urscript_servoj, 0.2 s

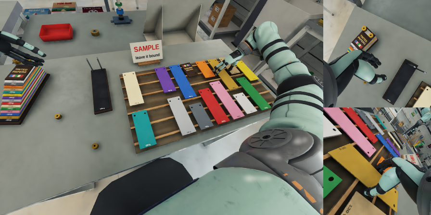R joints 33 79 -9 57 157 -127 -55, 440 -556 22, 1 0 -100, 12 99 0, 66, tips 13 0 104, 18 78 105, 3 79 105. L joints 130 51 -128 69 -58 77 -112, 621 159 148, -18 -70 -69, -33 -62 71, 30, tips 13 -18 104, 20 -60 106, 5 -61 105. Torso joints 176. Base. Head -26 49. Camera 171 -36 425, 42 -28 -86, -42 -90 9
servoj([0.5775, 1.3805, -0.1511, 0.9909, 2.7476, -2.2097, -0.9557]) # right
rq_move(46) # right
set_thumb([0.013, 0.000, 0.104]) # right
set_index([0.018, 0.078, 0.105]) # right
set_middle([0.003, 0.079, 0.105]) # right
servoj([2.2682, 0.8926, -2.2257, 1.2045, -1.0070, 1.3522, -1.9492]) # left
rq_move(160) # left
set_thumb([0.013, -0.018, 0.104]) # left
set_index([0.020, -0.060, 0.106]) # left
set_middle([0.005, -0.061, 0.105]) # left
set_torso([0.176])
set_base([0.000, 0.000, 0.0000])
set_head([-0.4492, 0.8516])

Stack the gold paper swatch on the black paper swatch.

rq_move(94) # right
set_thumb([0.014, 0.010, 0.104]) # right
set_index([0.018, 0.070, 0.105]) # right
set_middle([0.003, 0.071, 0.105]) # right
set_thumb([0.013, -0.017, 0.105]) # left
set_index([0.020, -0.061, 0.106]) # left
